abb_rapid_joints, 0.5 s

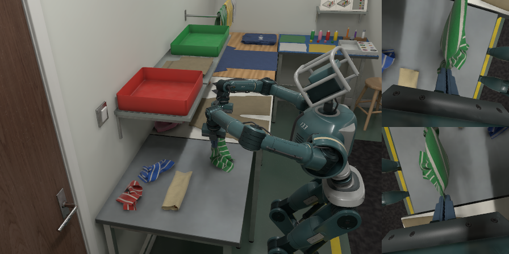R joints 91 39 -76 87 -81 93 -41, 515 -155 157, 1 25 -97, 100 0 1, 2. L joints 115 19 -113 81 -57 70 -37, 514 32 153, 2 -24 -97, -100 0 -1, 2. Torso joints 298. Base. Camera 267 1436 1095, 22 -83 -51, -97 -24 -3
T_ROB_R: MoveAbsJ [91.2,38.9,-76.2,86.8,-80.9,93.3,-40.8], vmax, fine, tool0;
T_ROB_R: g_MoveTo 1.9;
T_ROB_L: MoveAbsJ [115.0,19.3,-112.6,80.7,-56.6,69.6,-37.1], vmax, fine, tool0;
T_ROB_L: g_MoveTo 1.9;
Set_torso [298.1];
Set_base [0.0,0.0,0.0];

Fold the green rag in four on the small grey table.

T_ROB_R: MoveAbsJ [86.4,36.4,-78.4,81.0,-86.4,86.6,-46.0], vmax, fine, tool0;
T_ROB_R: g_MoveTo 0.3;
T_ROB_L: MoveAbsJ [109.1,16.6,-115.7,75.0,-60.0,63.5,-41.0], vmax, fine, tool0;
T_ROB_L: g_MoveTo 0.0;
Set_torso [297.3];
Set_base [0.0,0.1,0.0];
